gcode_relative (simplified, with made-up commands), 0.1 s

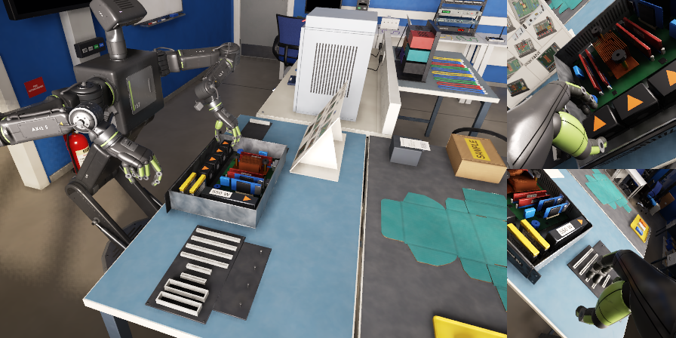R 348 -399 191, 2 0 -100, 96 26 1, 47, tips 15 16 125, 24 78 126, 7 77 126, -10 40 66, -22 39 59. L 402 90 73, -7 -2 -100, -100 0 7, 47, tips 15 -16 124, 24 -78 126, 6 -77 126, -10 -41 63, -21 -40 59. Base. Camera 861 -1035 745, -24 80 -56, 95 30 3

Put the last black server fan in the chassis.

T1 G91 G1 X0.0 Y0.0 Z0.0 A0.0 B0.0 C0.0 S47.0
T2 G91 G1 X-0.9 Y10.0 Z9.0 A0.0 B-0.4 C-0.5 S46.7
